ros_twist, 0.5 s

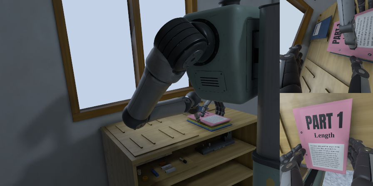R 358 -399 53, 10 20 -97, -26 -94 -22, 116, tips 0 -68 145, 23 66 147, 0 66 146, -23 66 146. L 435 -299 91, 55 -65 -52, -69 -1 -73, 126, tips 0 76 144, 23 -74 147, 0 -74 147, -23 -74 147. Base. Camera -289 700 495, 74 -64 -22, -67 -74 -10

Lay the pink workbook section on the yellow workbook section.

right_twist: {linear: {x: 0.000, y: -0.002, z: -0.009}, angular: {x: 0.00, y: 0.00, z: 0.00}}
right_gripper: {position: 0.101}
right_thumb: {thumb_x: 0.000, thumb_y: 0.000, thumb_z: 0.000}
right_index: {index_x: 0.000, index_y: 0.000, index_z: 0.000}
right_middle: {middle_x: 0.000, middle_y: 0.000, middle_z: 0.000}
right_ring: {ring_x: 0.000, ring_y: 0.000, ring_z: 0.000}
left_twist: {linear: {x: -0.002, y: -0.001, z: -0.008}, angular: {x: 0.00, y: 0.00, z: 0.00}}
left_gripper: {position: 0.126}
left_thumb: {thumb_x: 0.000, thumb_y: 0.000, thumb_z: 0.000}
left_index: {index_x: 0.000, index_y: 0.000, index_z: 0.000}
left_middle: {middle_x: 0.000, middle_y: 0.000, middle_z: 0.000}
left_ring: {ring_x: 0.000, ring_y: 0.000, ring_z: 0.000}
cmd_vel: {linear: {x: 0.000, y: 0.000}, angular: {z: 0.000}}
